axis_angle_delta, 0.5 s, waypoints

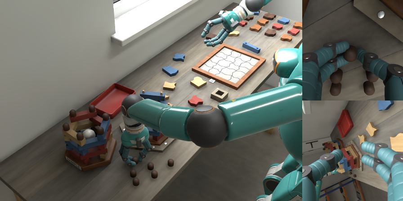R 488 -166 197, 56 66 -51, -33 -39 -86, 28, tips 0 -23 146, 12 22 147, -12 22 147. L 499 386 16, 0 0 -100, -64 -77 0, 8, tips 0 13 145, 12 -13 146, -12 -12 146. Base. Camera 81 1032 924, 37 -67 -65, -88 -48 0

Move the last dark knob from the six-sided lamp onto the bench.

right position: 0.0 0.0 0.0; thumb: 0.0 0.0 0.0; index: 0.0 0.0 0.0; middle: 0.0 0.0 0.0
left position: 0.0 0.0 -0.3; rotation: 0.90 0.19 0.39 0.2; gripper: 2.1; thumb: 0.0 0.8 0.0; index: 0.0 -0.7 0.0; middle: 0.0 -0.7 0.0
base: 0.0 0.0 0.0
